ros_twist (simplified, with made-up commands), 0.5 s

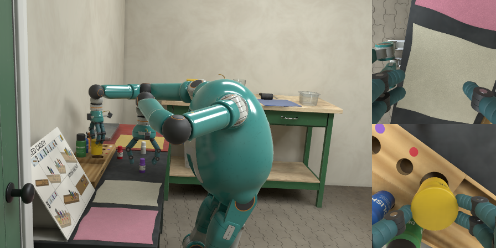R 530 -298 922, -1 1 -100, -44 90 2, 47, tips 0 -32 145, 12 32 147, -12 31 146. L 356 157 960, 1 0 -100, 100 -1 1, 69, tips 0 44 145, 12 -42 146, -12 -42 146. Base. Camera 548 1706 1461, -22 -95 -22, -98 21 5

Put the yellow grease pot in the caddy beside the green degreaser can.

right_twist: {linear: {x: -0.004, y: 0.000, z: -0.013}, angular: {x: -0.04, y: 0.01, z: 0.00}}
right_gripper: {position: 0.031}
right_thumb: {thumb_x: 0.000, thumb_y: 0.000, thumb_z: 0.000}
right_index: {index_x: 0.000, index_y: 0.000, index_z: 0.000}
right_middle: {middle_x: 0.000, middle_y: 0.000, middle_z: 0.000}
left_twist: {linear: {x: 0.000, y: 0.000, z: 0.000}, angular: {x: 0.00, y: 0.00, z: 0.00}}
left_gripper: {position: 0.070}
left_thumb: {thumb_x: 0.000, thumb_y: 0.000, thumb_z: 0.000}
left_index: {index_x: 0.000, index_y: 0.000, index_z: 0.000}
left_middle: {middle_x: 0.000, middle_y: 0.000, middle_z: 0.000}
cmd_vel: {linear: {x: 0.000, y: 0.000}, angular: {z: 0.000}}
